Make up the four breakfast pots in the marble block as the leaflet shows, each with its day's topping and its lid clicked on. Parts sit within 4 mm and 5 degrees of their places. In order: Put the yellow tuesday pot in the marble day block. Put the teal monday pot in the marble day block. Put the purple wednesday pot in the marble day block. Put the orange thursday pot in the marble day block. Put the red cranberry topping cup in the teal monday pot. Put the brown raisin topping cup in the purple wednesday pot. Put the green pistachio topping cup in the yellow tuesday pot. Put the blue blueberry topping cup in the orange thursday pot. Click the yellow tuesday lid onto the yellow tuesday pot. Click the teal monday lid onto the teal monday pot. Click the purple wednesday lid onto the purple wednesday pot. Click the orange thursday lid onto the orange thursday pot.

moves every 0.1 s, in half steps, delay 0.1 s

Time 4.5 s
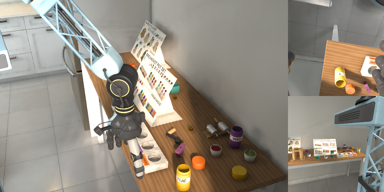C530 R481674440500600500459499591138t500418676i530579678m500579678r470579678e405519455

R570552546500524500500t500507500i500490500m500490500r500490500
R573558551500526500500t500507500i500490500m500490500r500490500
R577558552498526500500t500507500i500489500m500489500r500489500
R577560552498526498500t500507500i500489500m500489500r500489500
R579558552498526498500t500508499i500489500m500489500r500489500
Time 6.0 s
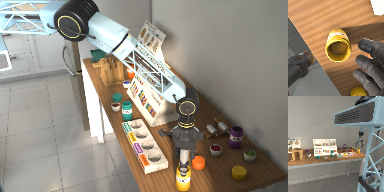C530 R530712472500600500518500598069t500451675i530544678m500544678r470544678e441569485

Rt500499501i500503501m500503501r500503501
hold
Rt500498500i500502500m500502500r500502500
R500502500
R498508500
R498510502
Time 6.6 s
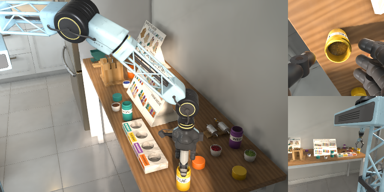C530 R531713472500600500518500598071t500452676i530546678m500546678r470546678e441571485

R498510502498500500500
R498510502
R498512502
R498512502
R498512502
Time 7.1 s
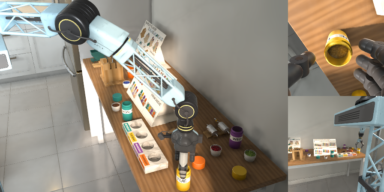C530 R530716472500600500518500598071t500451676i530546678m500546678r470546678e442572486

R500512502
R500510502
R500510500
R500510500
R500512500
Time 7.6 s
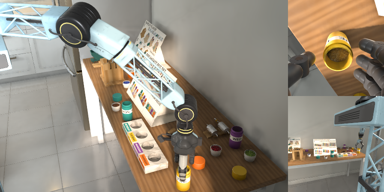C530 R530719473500600500518500598071t500451676i530546678m500546678r470546678e442575486

R500512500
R500512500
R500510502
R500510502t500502500i500498500m500498500r500498500
R500510500t500506500i500494500m500494500r500494500
